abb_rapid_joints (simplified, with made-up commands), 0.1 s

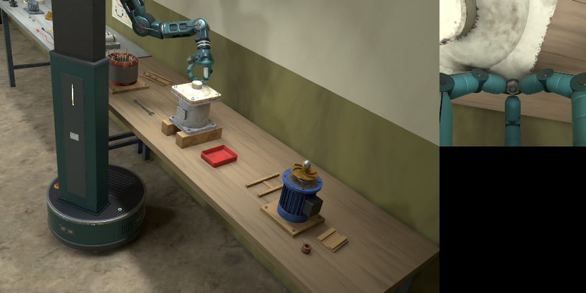R joints 80 26 79 -33 -82 -125, 102 -485 224, -1 0 -100, 74 68 -1, 17, tips 0 -17 137, 15 8 136, -14 8 136. Torso joints 834. Base. Camera -1611 -1150 986, 82 25 -51, 37 -92 13
MoveAbsJ [80.1,26.2,79.4,-33.4,-82.5,-125.2], v10, fine, tool0;
g_MoveTo 17.3;
Set_thumb [0.0,-17.4,136.5];
Set_index [14.7,8.5,136.1];
Set_middle [-14.3,8.2,136.5];
Set_torso [834.2];
Set_base [0.0,0.0,0.0];

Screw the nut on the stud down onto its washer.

MoveAbsJ [79.9,26.4,78.9,-34.1,-83.2,-123.8], v30, fine, tool0;
g_MoveTo 11.4;
Set_thumb [0.0,-12.2,136.5];
Set_index [14.8,8.6,137.1];
Set_middle [-10.2,6.2,136.4];
